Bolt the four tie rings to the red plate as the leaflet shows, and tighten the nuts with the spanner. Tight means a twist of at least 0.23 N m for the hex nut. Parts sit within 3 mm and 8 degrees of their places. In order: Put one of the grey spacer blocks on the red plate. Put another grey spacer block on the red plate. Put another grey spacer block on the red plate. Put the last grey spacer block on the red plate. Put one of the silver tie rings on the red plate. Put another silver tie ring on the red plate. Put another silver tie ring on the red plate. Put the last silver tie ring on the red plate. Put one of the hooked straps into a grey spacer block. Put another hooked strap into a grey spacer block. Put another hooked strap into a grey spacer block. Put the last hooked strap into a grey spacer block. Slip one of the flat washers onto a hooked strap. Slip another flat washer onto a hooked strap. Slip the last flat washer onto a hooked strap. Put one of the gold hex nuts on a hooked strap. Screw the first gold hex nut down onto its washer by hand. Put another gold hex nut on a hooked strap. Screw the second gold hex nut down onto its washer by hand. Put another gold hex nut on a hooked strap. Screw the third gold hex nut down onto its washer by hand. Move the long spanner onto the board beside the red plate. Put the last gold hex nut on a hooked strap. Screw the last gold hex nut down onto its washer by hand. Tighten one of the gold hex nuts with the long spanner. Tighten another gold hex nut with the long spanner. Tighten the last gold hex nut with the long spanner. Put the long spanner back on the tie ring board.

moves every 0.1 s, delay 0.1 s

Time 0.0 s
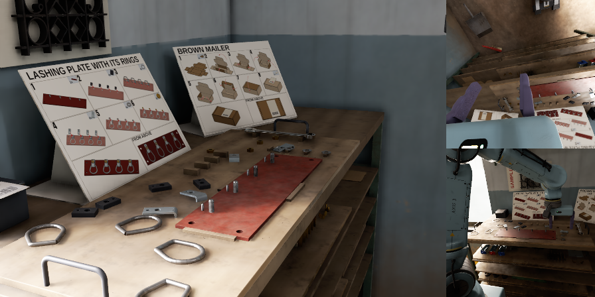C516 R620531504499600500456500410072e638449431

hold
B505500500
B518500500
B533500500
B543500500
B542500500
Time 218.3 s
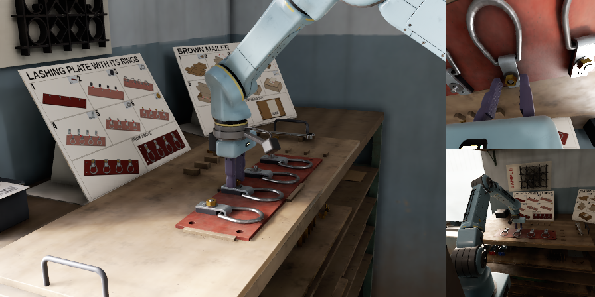C516 R502584482499600500473500404032e551485438

R507500500500445499500
R507499502500445499500e512494518
R507500504499445500500e512495519
R506500505499445500500
R504500506499445500500
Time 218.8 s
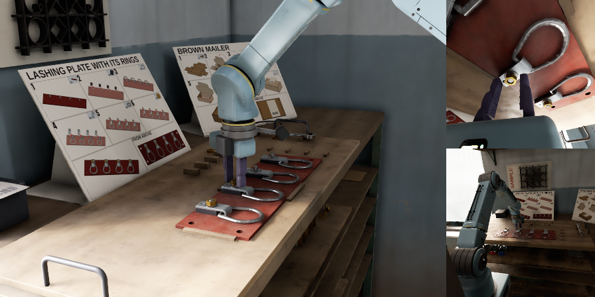C516 R505584483500600500569500428032e558481449

R503500506500445500500
R501500507500445500500
R497500506499446500500
R495500505499451500500
R496500504500460500500
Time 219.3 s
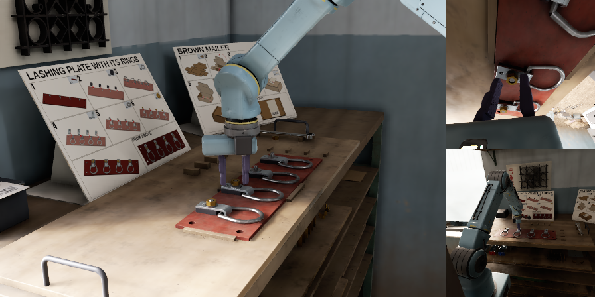C516 R506584486500600500598500522032e564483460

R498500502500474500500
R500500501499489500500
R500500500
R500500500500500500500
hold
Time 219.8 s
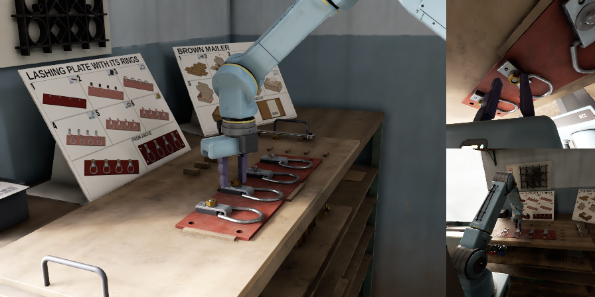C516 R505584487500600499586500551032e565484463

R500500500500500500468
hold
R500499499500507500500
R500500498500520500500e495498490
R501500498500534500500
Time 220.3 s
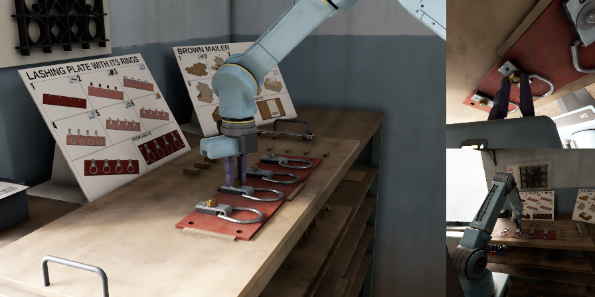C516 R505584487500600500589500545016e564483461

R501500497500545500500
R501500496501552500500
R500500496501555500500
R499500496501556500500
R499500497500556500500
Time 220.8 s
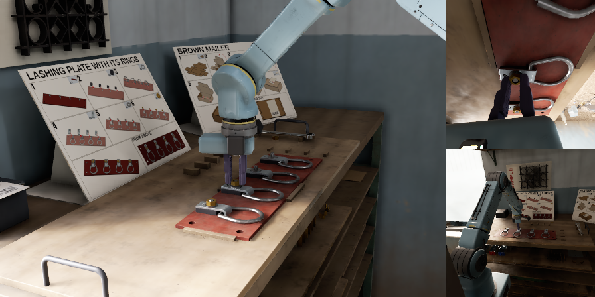C516 R505584485500600500591500457016e559482452

R498500497500555500500e487502477
R498500498501555500500
R497500498501555499500
R497500499501555499500
R497500500501556500500
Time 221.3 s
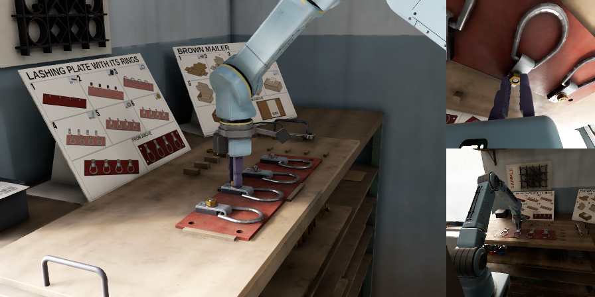C516 R503584484499600500509500400016e552484441

R497500500501556500500
R497500501500555500500
R498500502500555500500
R498500502500555500500e486514480
R499500503500555500500
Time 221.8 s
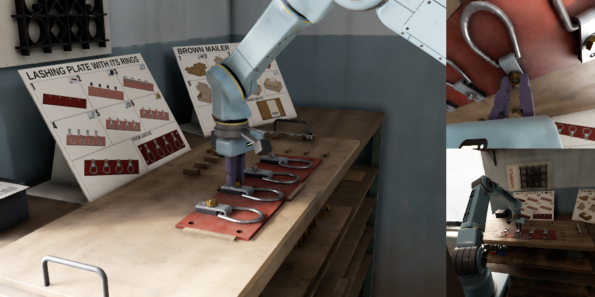C516 R501584485499600500419499442016e545490432

R500500503500555499500
R500500503500555499500
R501500503501556500500
R502500503501555500500
R502500503500555500500e488520484
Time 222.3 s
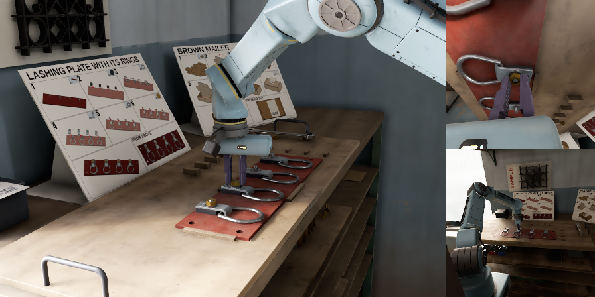C516 R501584487500600501409500541016e539498423

R503500502500555500500
R503500502501555500500
R504500501501555500500
R504500500501555500500
R504500500501555500500
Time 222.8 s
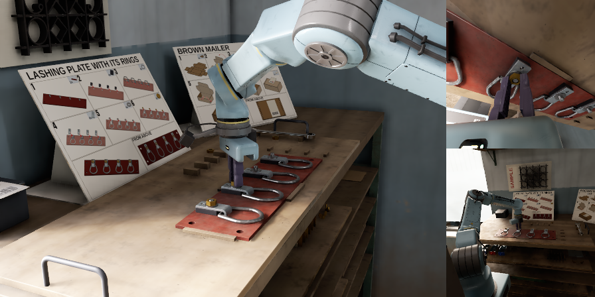C516 R503584488501600500489500599016e533509416

R504500499501555501500e491524487
R504500498501555501500e491527487
R503500498501550500500e493524489
R502500498501539500500
R501500499501526500500
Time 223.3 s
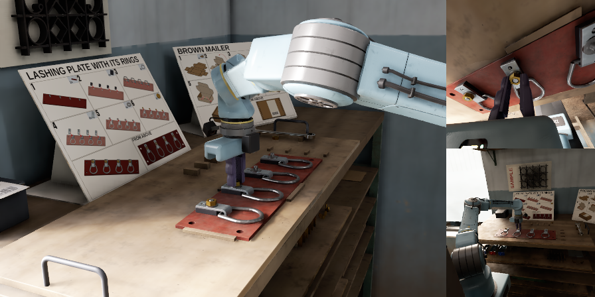C516 R504585487500600499576500565016e529521411

R501500499501512500500
hold
hold
R500500500500499500516
hold
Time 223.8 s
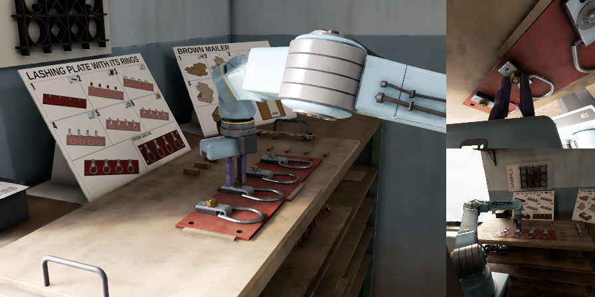C516 R504585487500600500586500551016e529522410

hold
hold
R501500500
R503500502
R504501503500498500500
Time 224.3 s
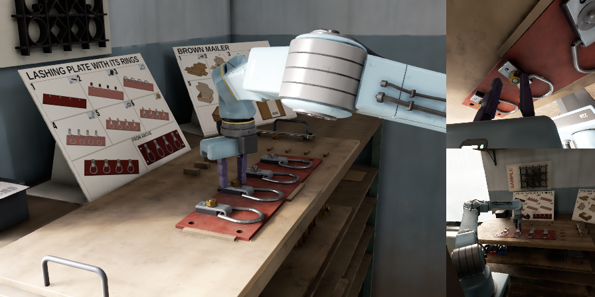C516 R505585487500600500586500551032e529522410

R502501504500488500500
R499500504500474500500
R497499504499460500500
R495499504499450499500
R493500503500446500500e506481513
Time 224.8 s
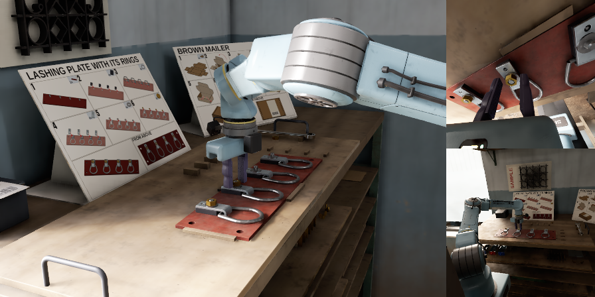C516 R505585489500600500554500584032e531515415

R492500501500444500500e507481512
R492500499499444499500e508481513
R493499499499445499500e508482513
R494500498499445500500
R494500496499445500500
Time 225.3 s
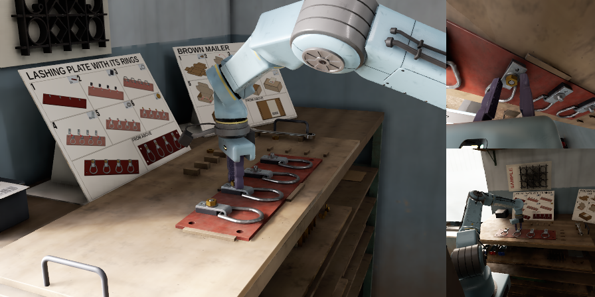C516 R501585489500600500455500589032e535505421

R495499494500445500500
R496499493500444500500
R498500493499444500500
R500500493499445499500e510485511
R501500493500446499500e510486509
